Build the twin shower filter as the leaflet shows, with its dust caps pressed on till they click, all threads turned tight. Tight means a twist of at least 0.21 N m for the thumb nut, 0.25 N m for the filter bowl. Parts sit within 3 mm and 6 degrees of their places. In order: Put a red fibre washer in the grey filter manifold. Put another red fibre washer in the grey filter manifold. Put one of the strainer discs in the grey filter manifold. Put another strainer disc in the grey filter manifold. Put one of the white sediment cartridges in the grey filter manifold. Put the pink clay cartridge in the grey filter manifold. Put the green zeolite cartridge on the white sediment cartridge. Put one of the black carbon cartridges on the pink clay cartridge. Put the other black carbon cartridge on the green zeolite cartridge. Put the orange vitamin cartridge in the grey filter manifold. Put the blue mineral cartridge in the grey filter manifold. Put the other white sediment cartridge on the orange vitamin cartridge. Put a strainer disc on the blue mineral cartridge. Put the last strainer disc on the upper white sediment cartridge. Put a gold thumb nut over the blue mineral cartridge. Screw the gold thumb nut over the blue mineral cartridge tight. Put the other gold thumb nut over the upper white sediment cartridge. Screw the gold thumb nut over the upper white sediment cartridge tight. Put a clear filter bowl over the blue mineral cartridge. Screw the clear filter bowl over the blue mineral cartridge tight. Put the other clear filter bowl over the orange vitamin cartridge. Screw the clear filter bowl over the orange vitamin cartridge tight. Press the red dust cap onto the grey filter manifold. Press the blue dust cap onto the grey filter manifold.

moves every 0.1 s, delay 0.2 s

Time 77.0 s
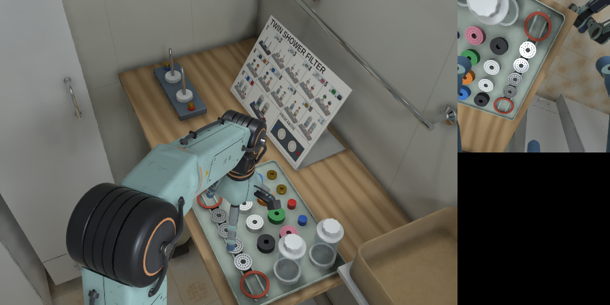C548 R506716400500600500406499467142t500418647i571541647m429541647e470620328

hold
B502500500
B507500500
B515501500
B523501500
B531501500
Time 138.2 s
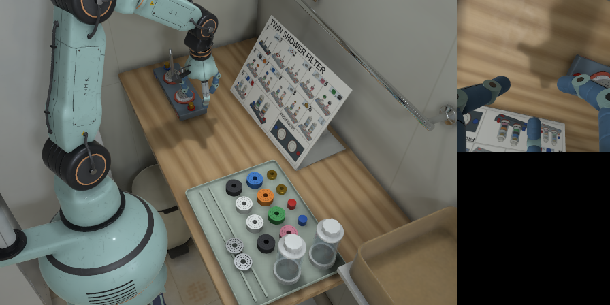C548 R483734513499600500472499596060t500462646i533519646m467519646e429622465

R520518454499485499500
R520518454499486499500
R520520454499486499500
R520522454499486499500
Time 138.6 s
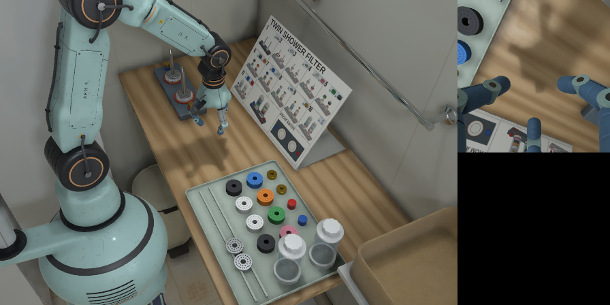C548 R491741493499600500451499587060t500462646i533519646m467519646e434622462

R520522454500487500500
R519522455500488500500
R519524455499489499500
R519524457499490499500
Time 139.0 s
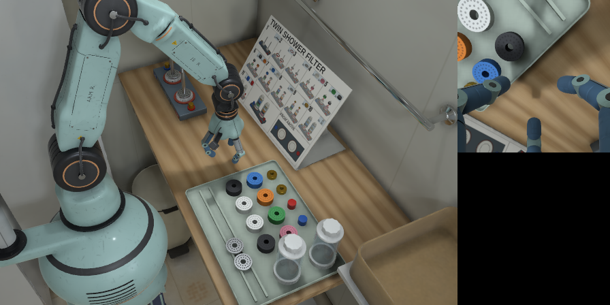C548 R500750473499600501435499576060t500462646i533519646m467519646e443624458

R517521462499492499500
R515519467499493499500
R511515476
R506510484
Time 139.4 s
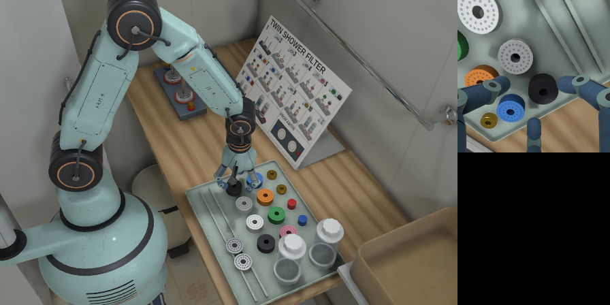C548 R508760454500600501424499565060t500462646i533519646m467519646e456628453

R503505493
R501502498
hold
hold
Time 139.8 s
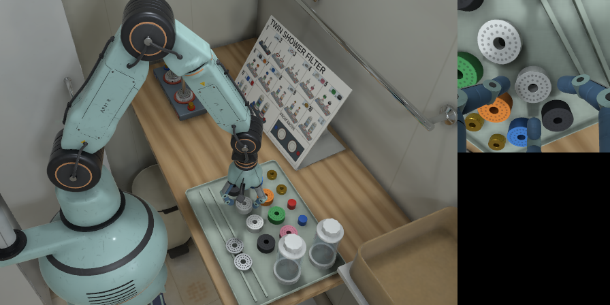C548 R512765447500600500422500562060t500462646i533519646m467519646e462631450

R500503499500498500500
R500507498500497501500
R500511499500498501500
R500513500500499500500
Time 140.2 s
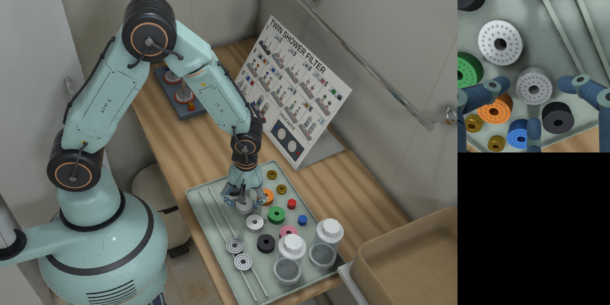C548 R512766446500600500421500561060t500462646i533519646m467519646e462631450

R500512500
R500510500
hold
R500501500
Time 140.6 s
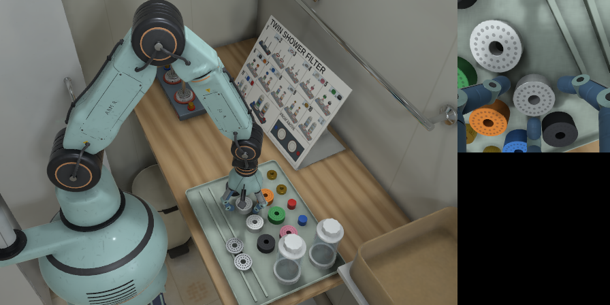C548 R512771446500600500420500560060t500462646i533519646m467519646e466634450

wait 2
Rt500504500i496498500m504497500
hold
Rt500504500i496498500
Rt500504500i496498500m504498500
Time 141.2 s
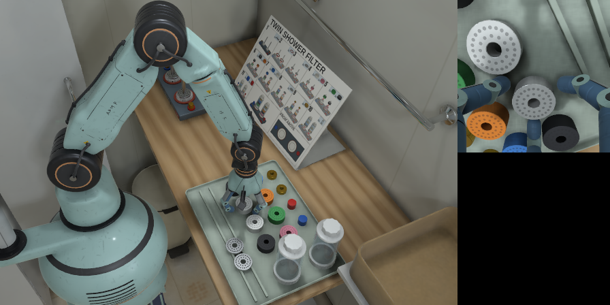C548 R512772446500600500420500560059t500462646i533519646m468519646e467635450

Rt500504500i496498500m504498500
Rt500504500i496498500m504498500
Rt500504500i496498500m504498500
Rt500501500i499499500m501499500
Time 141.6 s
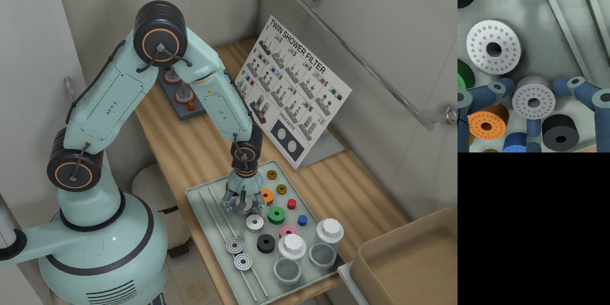C548 R512772446500600500420500560048t500468646i528516646m473516646e467635450

Rt500505498i493496497m507496497
Rt500510496i487492494m514492494
Rt500513496i483490493m517490493
Rt500512496i484491494
hold
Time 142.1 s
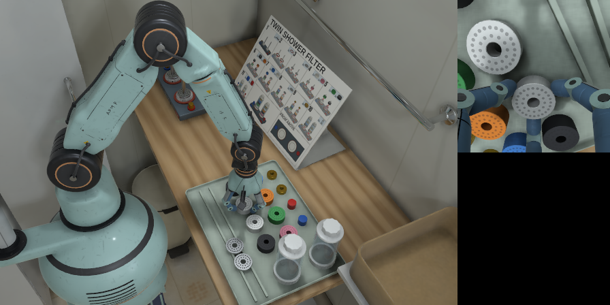C548 R512772446500600500420500560043t500470646i526515646m475515646e467635450

Rm515491494
hold
R500499500
R500493501
R499486502
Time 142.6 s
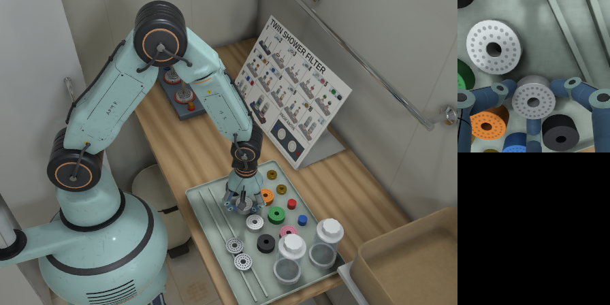C548 R512772446500600500420500560042t500470646i526514646m475514646e467635450

R496479510
R492474520500502500500
R489469529500505500500
R487466535500507500500
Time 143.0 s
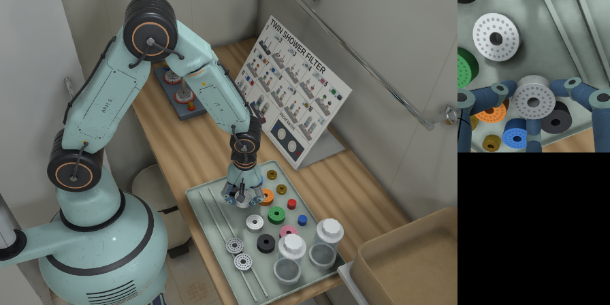C548 R510763451500600500421500561042t500470646i526514646m475514646e459630452

R485466538500508500500
R484467540500509501500
R484470541501509501500
R484472541501510500500
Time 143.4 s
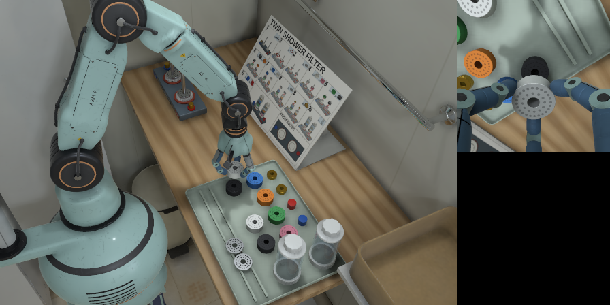C548 R503749467500600499429501570042t500470646i525514646m475514646e444623456

R482473543500511500500
R482475544500511501500
R481478546501511501500
R481481546501512501500
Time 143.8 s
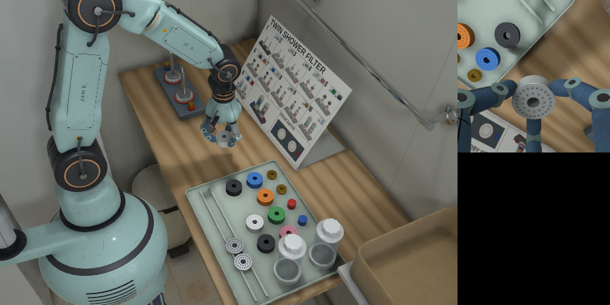C548 R497738483501600499439501579042t500470646i525514646m475514646e435621458

R480484546501512501500
R479487547501512501500
R479490548501512500500
R479492549501512500500
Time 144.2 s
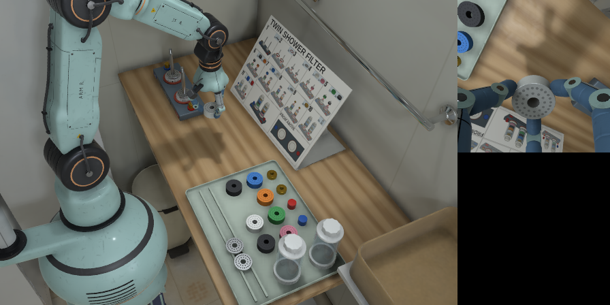C548 R488730503500600499454501589042t500470646i525514646m475514646e428620460

R479494549501512501500t500512496i484493494m514490494
R478496549501512501500
R478499549501512501500
R478500549501512501500
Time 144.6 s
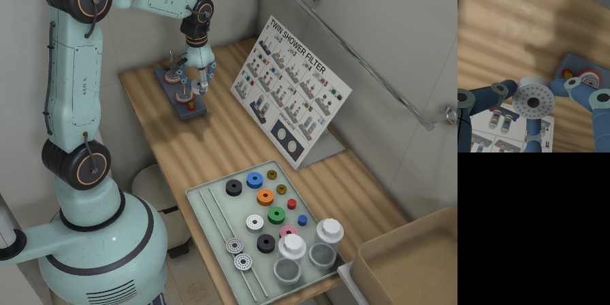C548 R476726526500600499473501596042t500470646i525515646m475514646e427623468

R479501549501511500500
R479502549501511500500
R478503549501510501500
R479504549501509501500
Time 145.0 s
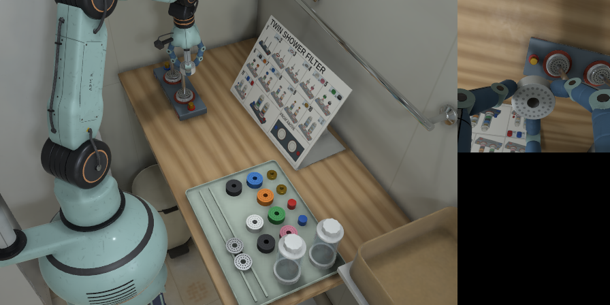C548 R467727548500600499490501600042t500470646i525515646m475514646e427628479

R479505549500509500500
R479505547500508500500
R481505542501506500500
R484506537501505500500
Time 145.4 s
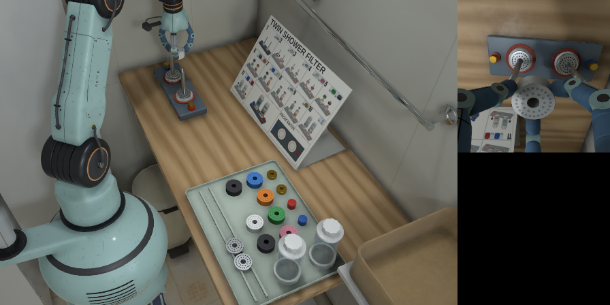C548 R458728566500600498502502600042t500470646i525515646m475514646e428635489

R489505526
R493505516i485491494m515492494
R497502508
hold
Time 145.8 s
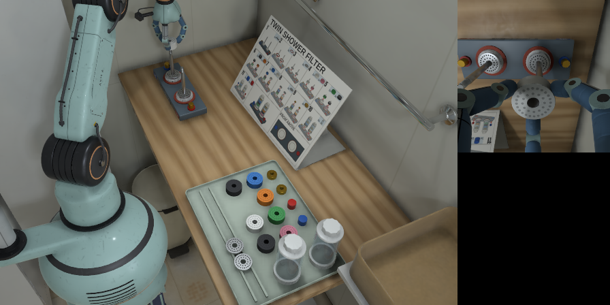C548 R451731581500600499508501600042t500470646i525515646m475514646e427645501

R500500500501500501500
hold
hold
R501506500
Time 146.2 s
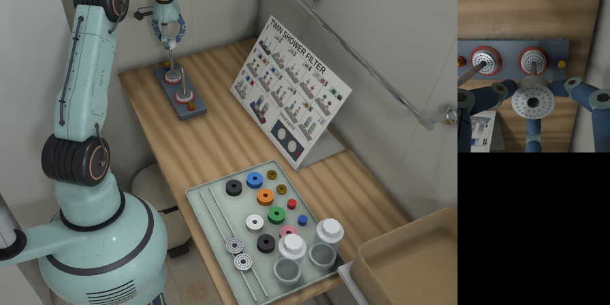C548 R451731582499600500508500600042t500471646i525514646m475514646e427646501

R501512500
R501515501
R500516501
R499523500
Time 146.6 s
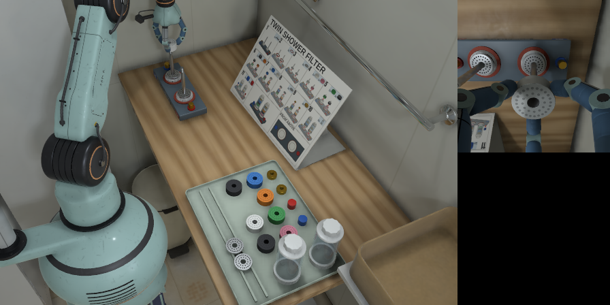C548 R451735582499600500508500600042t500471646i525514646m475514646e427647502

R499529499
R500531500
R500531500
R499531500
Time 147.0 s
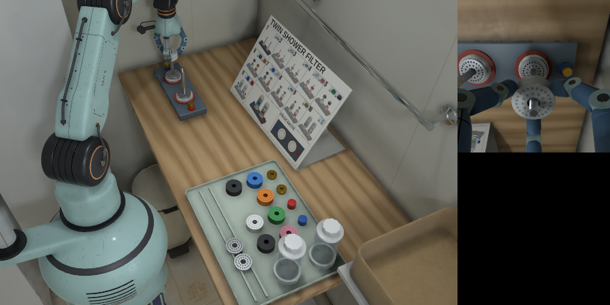C548 R451745582499600500508500600042t500471646i525514646m475514646e428649504

R499529500
R500524500
R500516500
R499508500
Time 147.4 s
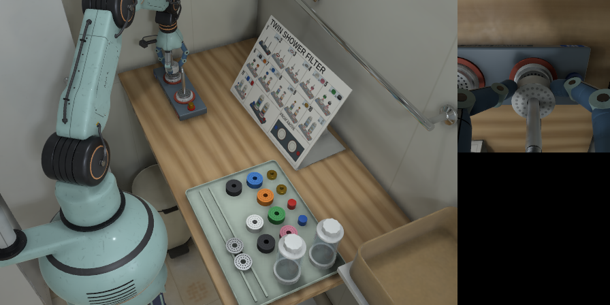C548 R451758582499600500508501600042t500471646i525514646m475514646e429654508

hold
hold
Rt500509497i488495496m511493496
Rt500503499i496498499m504497499
Rt500499500i501500500m499501500
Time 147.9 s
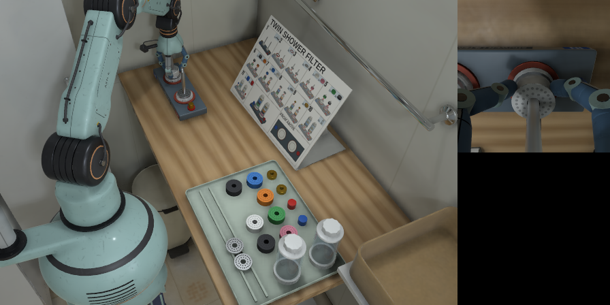C548 R451761582499600500508500600042t500471646i525514646m475514646e429656509

Rt500497500i503501500m498502500
R500500500t500495500i505502500m496502500
Rt500492500i507504500m494504500
Rt500494500i505503500
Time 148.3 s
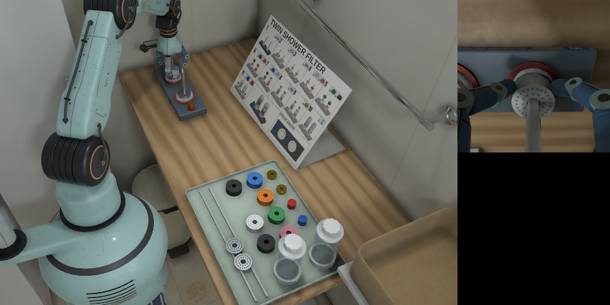C548 R451761582499600500508500600046t500469646i527515646m473516646e429656509

Rt500497500
R500498500m499501500
R500491500
R500482500
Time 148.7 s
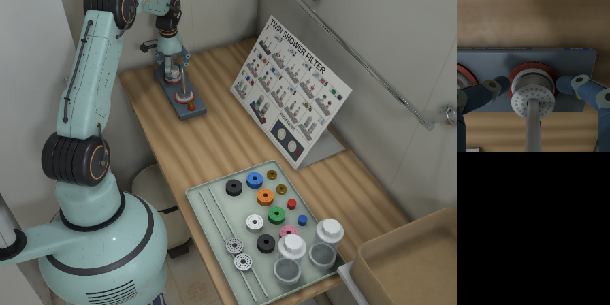C548 R451761582499600500508500600060t500462646i532519646m467519647e429656509

R501474500
R501470500
R500467500
R500467499
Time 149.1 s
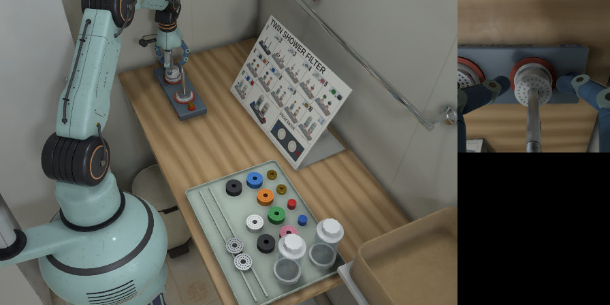C548 R451752582499600500508500600060t500462646i533519646m467519647e428652506

R501466498
R503466495
R509467483500503499500
R515471470500506499500
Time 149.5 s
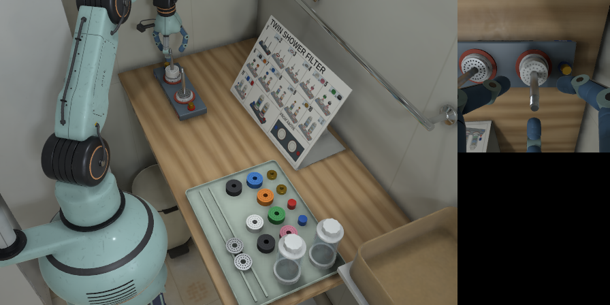C548 R451740581499600500508500600060t500462646i533519646m467519647e428648503

R520478460499508500500
R523487455499509501500
R525496454499510500500
R526501453500511500500
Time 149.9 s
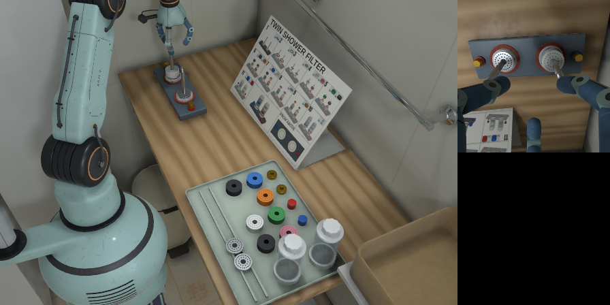C548 R459726567499600500517500599060t500462646i533519646m467519647e428635489

R526506452500512500500
R526509454499512500500
R526512455499512500500
R525515456499513499500
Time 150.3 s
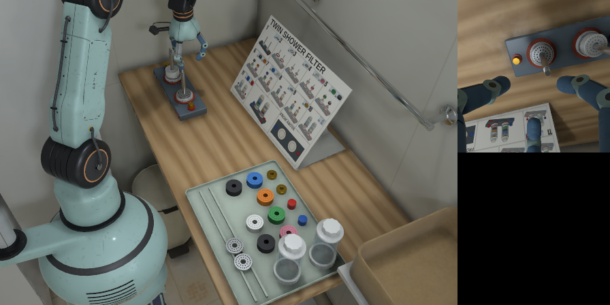C548 R469727549499600501532499595060t500462646i533519646m467519647e429629480

R525516456499513499500
R526516456499514500500
R526517455499514500500
R525517456500514499500
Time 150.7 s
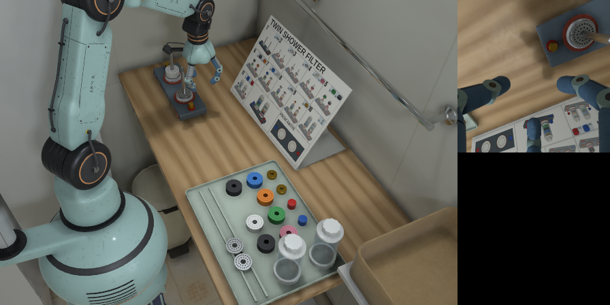C548 R482734527499600500552500586060t500462646i533519646m467519647e433626472

R525517456500514499500
R526517455499515500500
R526516455499515500500
R526516455499515499500
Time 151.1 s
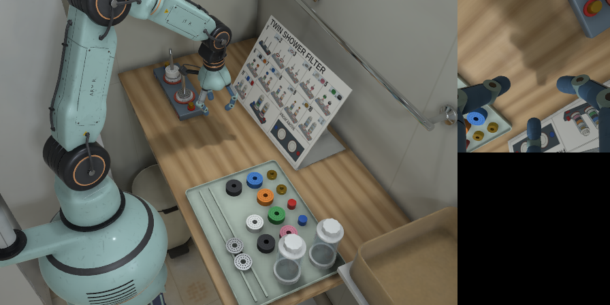C548 R493741508499600501569500572060t500462646i533519646m467519647e438625468

R526515454499514499500
R525514455499514500500
R526514454500514500500
R525514455500514499500
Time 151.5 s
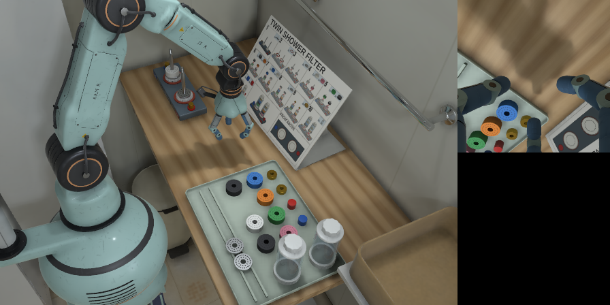C548 R505748488499600500583500555060t500462646i533519646m467519647e447627463

R525513455499513499500
R525512454499513499500
R525512454499512500500
R526512453499512500500
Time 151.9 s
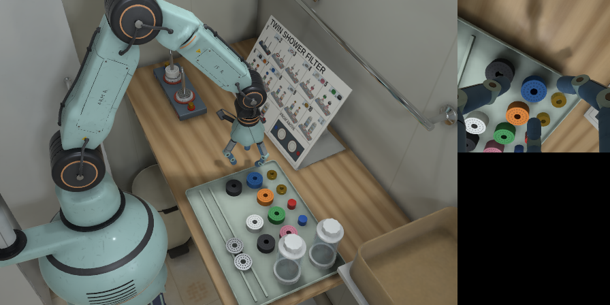C548 R515753471500600501592500539060t500462646i533519646m467519647e455629459

R525511454499511499500
R525510453499511499500
R525510454499510499500
R524510455500509500500
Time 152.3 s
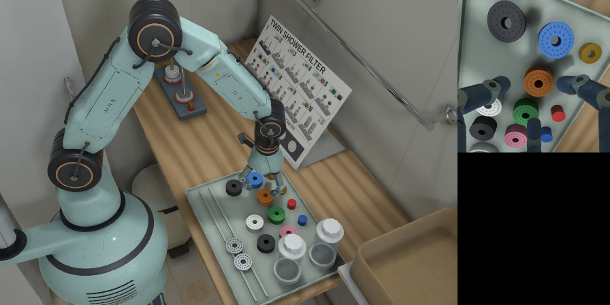C548 R526759451500600500598500522060t500462646i533519646m467519647e466634450

R521509458500507500500
R518508464499505499500
R513506474499503499500
R509505483
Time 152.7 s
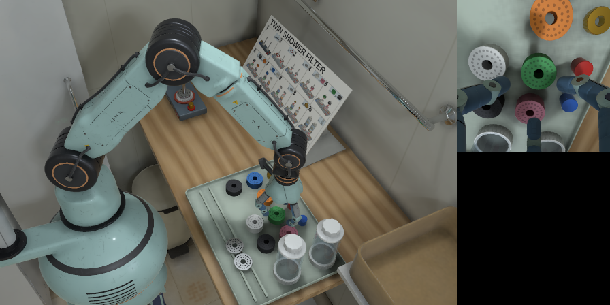C548 R538763429499600501600501507060t500462646i533519646m467519647e477641438

R505503492
hold
hold
hold
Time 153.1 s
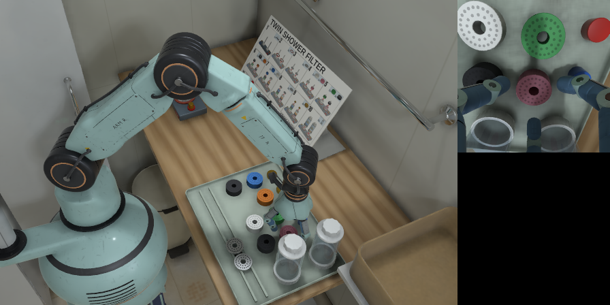C548 R541765423500600500600500506060t500462646i533519646m467519647e479643435

R500504501
R500509501
R500512500
R500512500
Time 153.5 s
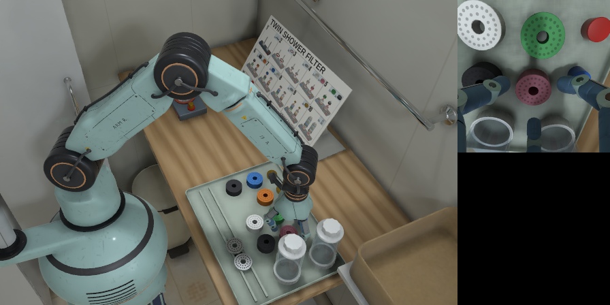C548 R541766423500600500600500506060t500462646i533519646m467519647e479643436

R500511500
R500509500
R500505500
hold
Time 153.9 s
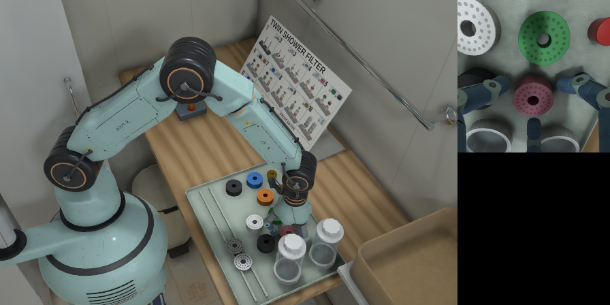C548 R541771423500600500600500506060t500462646i533519646m467519647e482646435

hold
Rt500504500i496498500m504497500
hold
Rt500504500m504497500
Rt500504500i496498500m504498500
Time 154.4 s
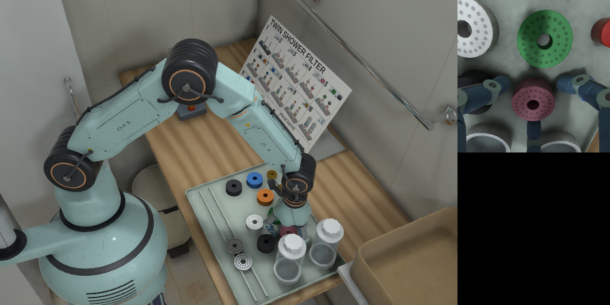C548 R541772423500600500600500506059t500463646i532518646m468519647e482646435

Rt500504500i496498500m504498500
Rt500504500m504498500
Rt500504500i496498500m504498500
Rt500499500i496498500m500499500
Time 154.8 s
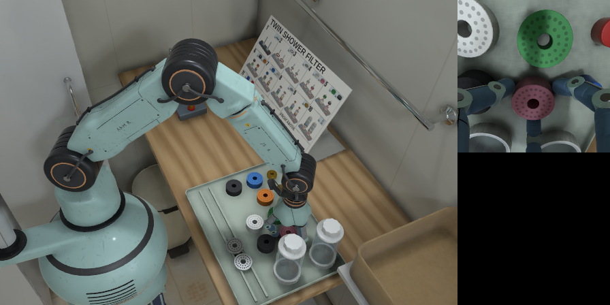C548 R541772423500600500600500506047t500468646i527516646m473516647e482646435

Rt500502499i497498499m504497498
Rt500507498i491494497m510494496
Rt500513496i486492494m517491493
Rt500513495i485491493m517491493
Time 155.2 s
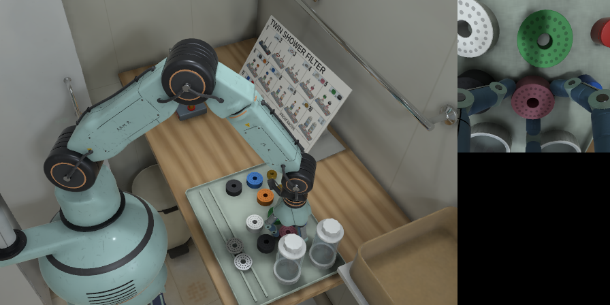C548 R541772423500600500600500506044t500469646i525515646m474514646e482646435

hold
Rt500512496
hold
hold
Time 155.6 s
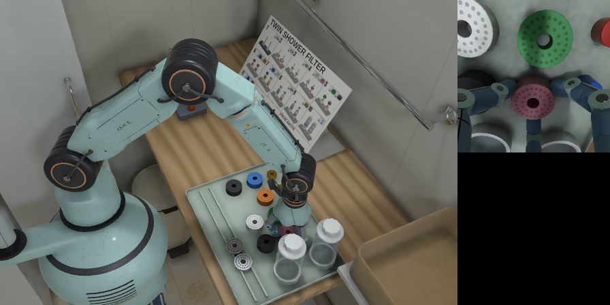C548 R541772423500600500600500506041t500471646i524514646m475514646e482646435

R500493500
R499486502
R494479509500499500500
R488473518500497500500
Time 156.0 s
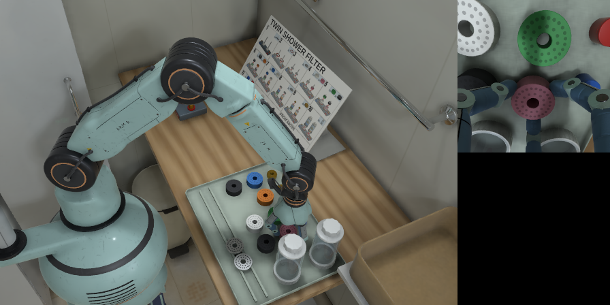C548 R541770423500600500600500506041t500471646i524514646m475514646e482646435

R484468526500494500500
R480464533500491500500
R478464537500488501500
R478466538500487501500
